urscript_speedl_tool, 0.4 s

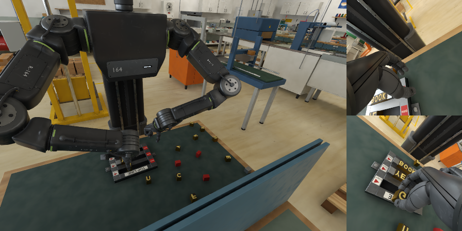R -153 542 457, 3 99 -10, -27 10 96, 19, tips 13 22 104, 20 54 105, 5 54 105, -8 36 47, -18 35 43. L -68 552 640, -2 100 0, 68 2 -73, 37, tips 13 -14 105, 20 -64 106, 5 -64 106, -8 -34 54, -18 -33 48. Base. Camera 1474, 3 54 84, 100 -5 0

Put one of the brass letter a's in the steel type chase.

speedl(in_tool([0.037, 0.037, 0.018, 0.03, -0.04, -0.25]), a=5) # right
rq_move(240) # right
set_thumb([0.000, 0.000, 0.000]) # right
set_index([0.000, 0.000, 0.000]) # right
set_middle([0.000, 0.000, 0.000]) # right
set_ring([0.000, 0.000, 0.000]) # right
set_little([0.000, 0.000, 0.000]) # right
speedl(in_tool([0.255, 0.088, -0.003, -0.02, -0.01, -0.86]), a=5) # left
rq_move(137) # left
set_thumb([0.000, 0.000, 0.000]) # left
set_index([0.000, 0.000, 0.000]) # left
set_middle([0.000, 0.000, 0.000]) # left
set_ring([0.000, 0.001, 0.003]) # left
set_little([-0.001, 0.000, 0.003]) # left
set_base([0.000, 0.000, 0.000])
